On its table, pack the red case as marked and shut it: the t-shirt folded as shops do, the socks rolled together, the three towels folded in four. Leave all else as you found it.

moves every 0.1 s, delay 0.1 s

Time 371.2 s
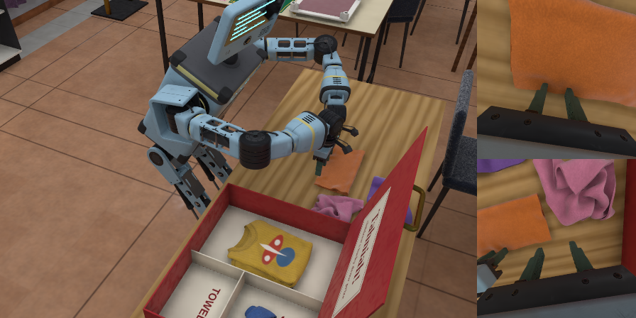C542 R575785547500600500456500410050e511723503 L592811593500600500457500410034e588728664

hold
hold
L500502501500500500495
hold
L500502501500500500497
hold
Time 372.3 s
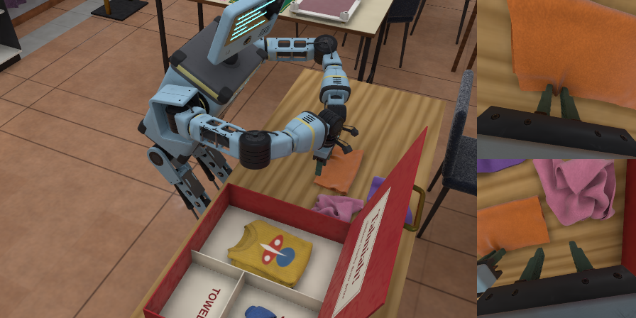C542 R575785547500600500456500410050e511723503 L592811593499600500457499410017e588728665

hold
L500502501500500500497
hold
L500502500500500500497
hold
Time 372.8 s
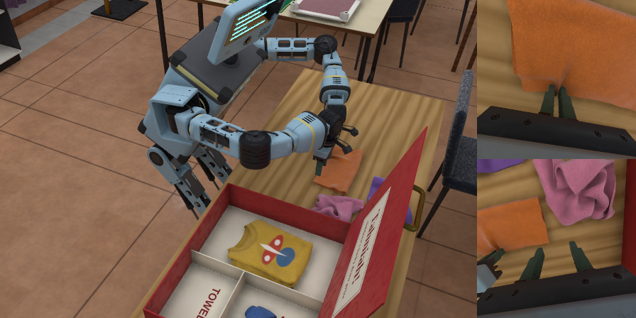C542 R575785547500600500456500410050e511723503 L592811593500600499457499410005e588728665

hold
hold
hold
hold
hold
hold
hold
hold
hold
hold
hold
hold
hold
hold
hold
hold
hold
hold
hold
L501503501
hold
L500502500
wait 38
L501498500
L502492500501501500500
L503484499
L505478498
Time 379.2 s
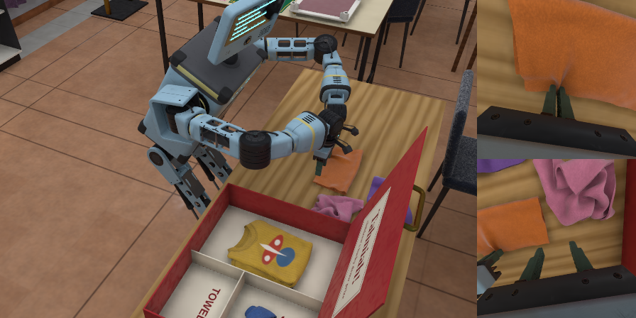C542 R576785547500600500456500410050e511723503 L593810593500600500456500410005e588727665

L507477497
L508479497
L509480495
L511481494
L513481493
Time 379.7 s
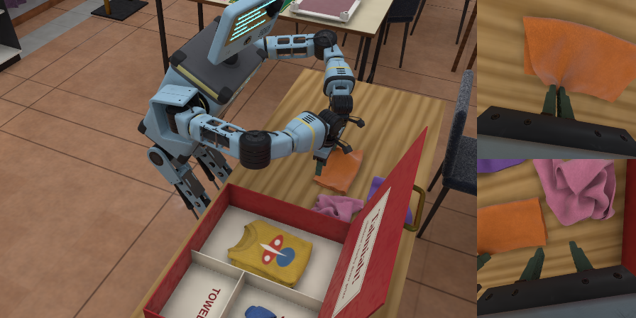C542 R576785547500600500456500410050e511723503 L596798591500600500456500410005e588722665

L516483492
L518485491
L519487490
L520490489500499500500
L522493489500497500500
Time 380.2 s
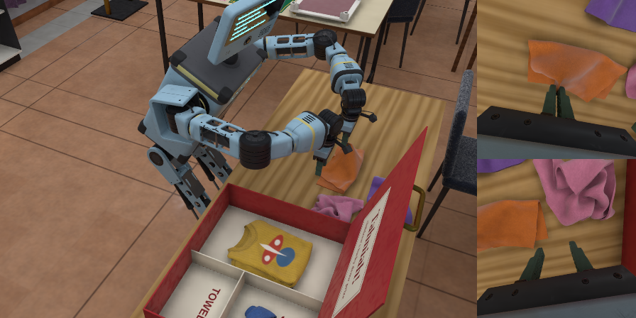C542 R576785547500600500456500410050e511723503 L606788587500600500456500410005e587720660

L520495490500496500500
L514498493500497499500
L502505499
L491512505500499500500
L485517508e503502509
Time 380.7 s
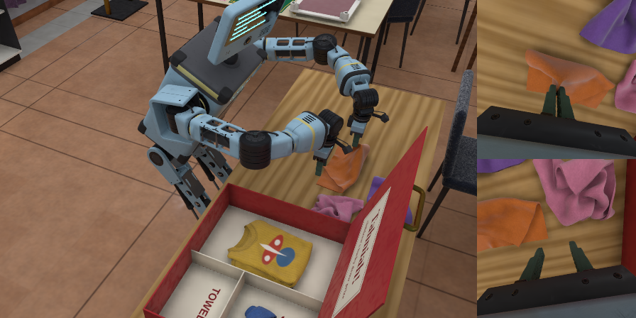C542 R576785547500600500456500410050e511723503 L613787583500600500460500408005e586721654

L483520509e503502510
L484520508
L486519508
L487518507
L487519506
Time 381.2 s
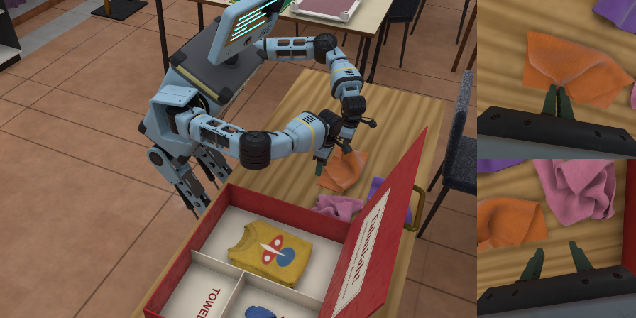C542 R576785547500600500456500410050e511724503 L605797587500600500461500408005e587723659

L488520506
L490520506
L492516504
L494511502
L497506501
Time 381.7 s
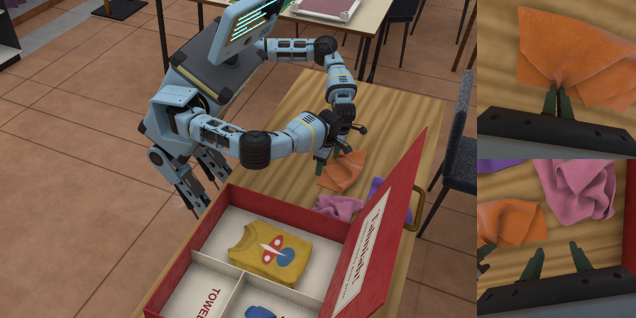C542 R576785547500600500456500410050e511724503 L599808590500600500461500408005e588728662

hold
hold
L501495500
L503490498
L505484496
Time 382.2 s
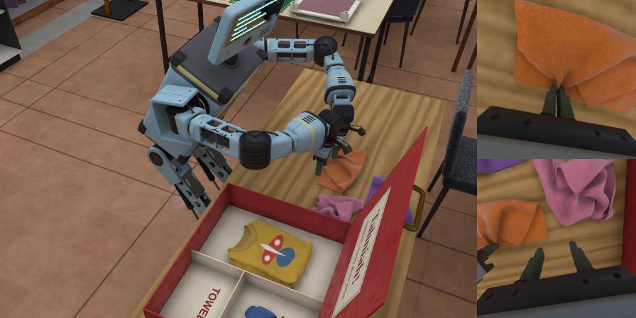C542 R576785547500600500456500410050e511724503 L598808590500600500461500408005e588728662

L507480494
L510481492
L512486492
L516489490
L518491488
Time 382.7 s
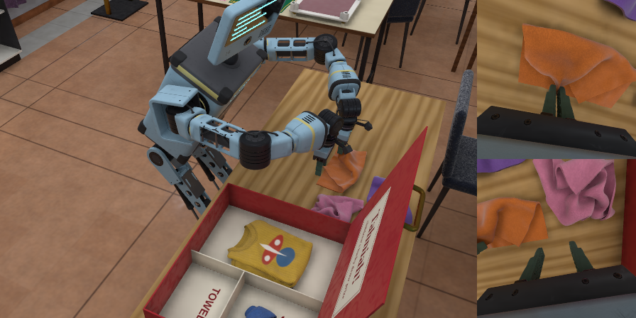C542 R576785547500600500456500410050e511724503 L603799587500600500461500408005e587725660

L519494488
L520497488
L519503488
L517508489
L513509491
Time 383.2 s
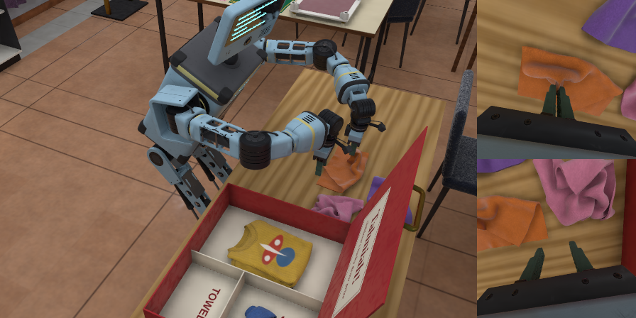C542 R576785547500600500456500410050e511724503 L614797581499600500461500408005e586727651

L509507494500500499515
L506504497
L504501498500500500530
L502497498
L502493499
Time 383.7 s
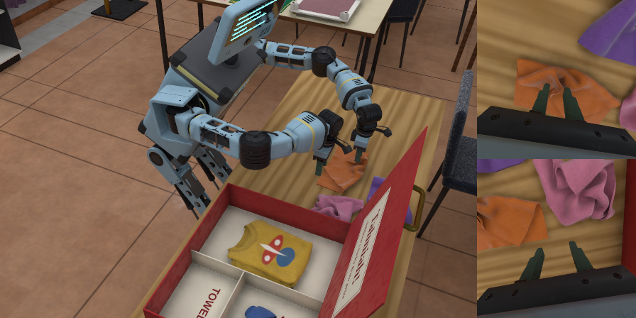C542 R576785547500600500456500410050e511724503 L618800578499600501461500408034e584731645

R501501501500503500500 L501490502500497499500
R501502501500508500500 L500489506500492499500
R502503502500513500500 L499485510500487500500e503486511
R503503503500516500500 L498483512500484500500e503484514
R504504503499518500500 L498486512500482500500e503488515
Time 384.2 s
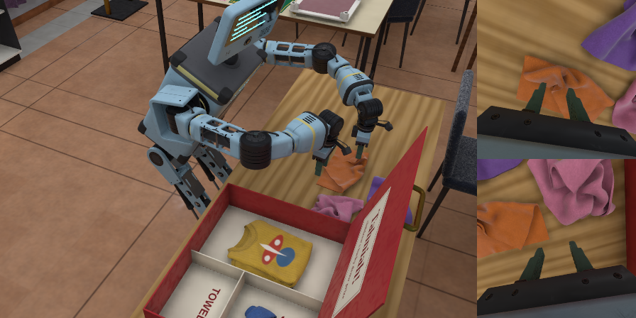C542 R576786548500600500446500416050e512724504 L619794580500600501472501404040e585726648

R504505503499518500497 L498492512500482500500e503492514
R504504504500518500500 L498496512500482500500e503494513
R504503503500518500500 L498499511500482500500e502494512
R503504503500518500500 L497501511500482500500
R503504503500518500500 L497500510500482500500
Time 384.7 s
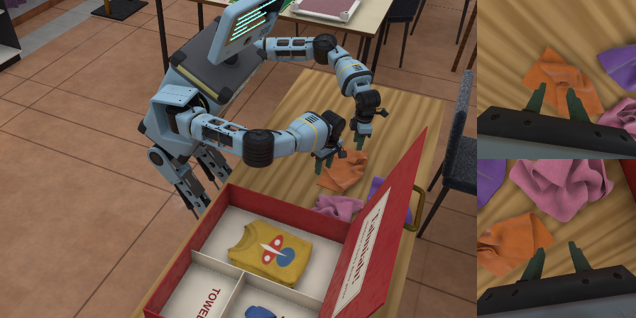C542 R578788549500600500421500439047e514724506 L617790587500600500506500400040e586721655

R503505503499518500500 L497501511500482501500
R504504503499518500500 L497501511500482500500
R504504504500518499500 L497501511500483500500
R503504504500518499497 L497501510500483500500
R503504503500518500500 L497501509500482500500
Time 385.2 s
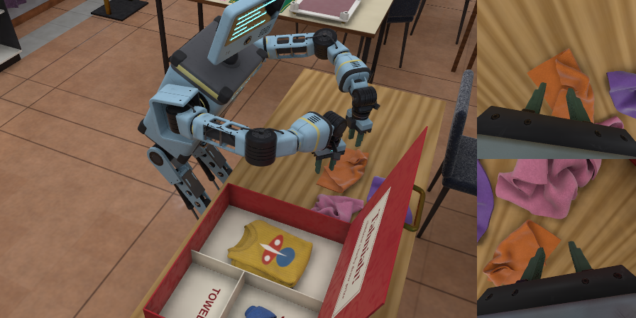C542 R580790551500600500404500470047e516725508 L615790593500600500540500408040e587719662

R504504503499518500500 L496502510500482500500
R504504503499518500500 L496503510500482501500
R504504503500518500500 L496503509500482501500
R503504503500518500500 L496504509500482500500
R503504503500518500500 L496504509500482500500
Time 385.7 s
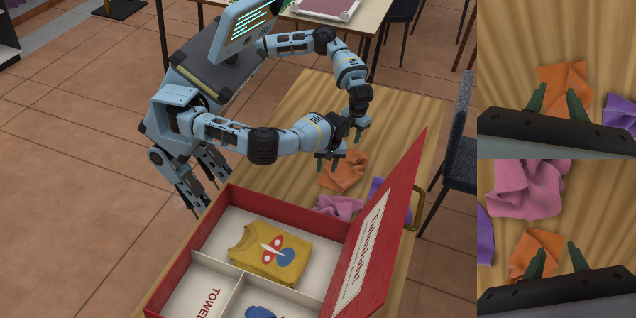C542 R582792553500600500400500505044e518726511 L613792598500600500569500427040e587718668

R504504503500517500500e503498505 L496505509500482500500e499495506
R504504503500517500500 L496506508500483500500
R503502502499514500500 L496505506500487500500
R502502502499509500500 L497503504500491500500
R501501501500504500500
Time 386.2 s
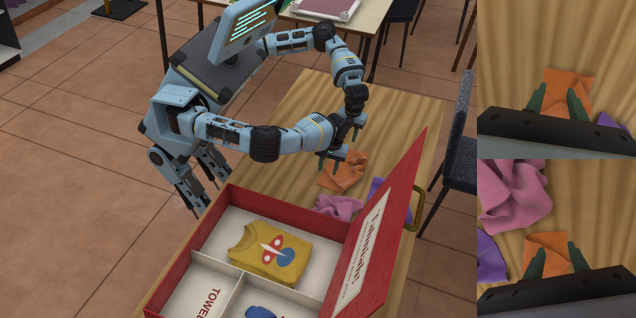C542 R584794555500600500407500537044e519726513 L611794602500600500588500453040e587717672

hold
hold
R500504500 L500505501
R501510500 L501510502
R501517500 L501517502
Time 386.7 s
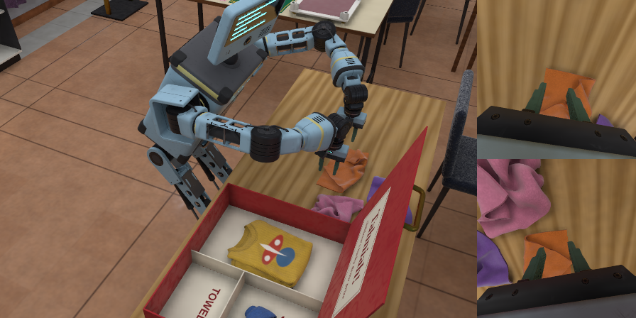C542 R584795555499600500408499540044e520727514 L610795603500600500590500456040e587717672

R502521500 L501521502500499500500
R501523500 L500523501
R501522500 L501522501
R500518501 L500518500
R500512501 L500512500
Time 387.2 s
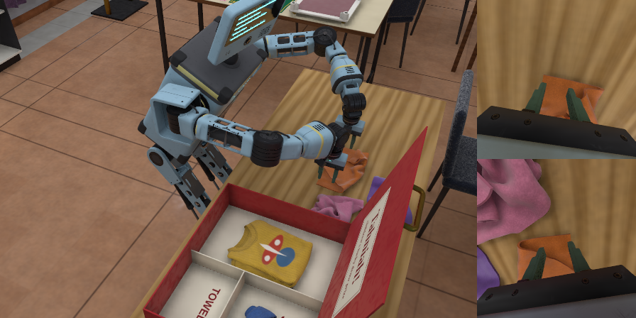C542 R585806555499600500408499540044e521733515 L611807604500600500590500457040e588723671

R500506500 L500506500
hold
hold
hold
R500501500 L500501500
R500503500 L500502500
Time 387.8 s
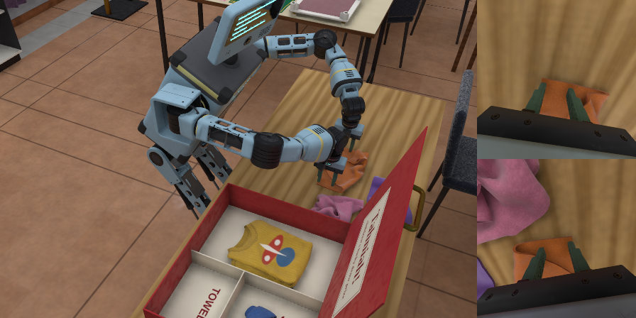C542 R585810555500600500408499540044e521735515 L611810604500600500590500457040e588724671

R500503500 L500503500
R500503500 L500503500
R500503500500501500497 L500503500
R500503500
R500503500500500500500 L500503500
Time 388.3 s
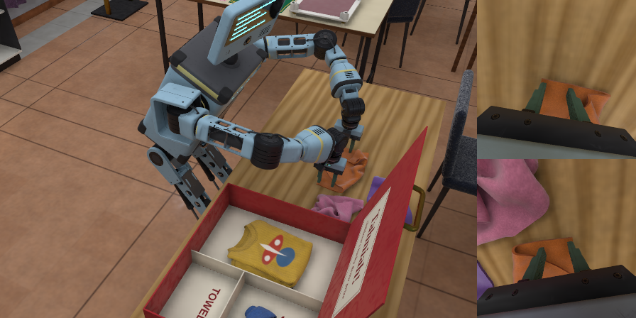C542 R585811555500600500409500541041e521735515 L611811604500600500590500457040e588725670

hold
hold
R499502500500500500494 L500502501500500500495
hold
R500503500 L500503500
L500503500501500501497
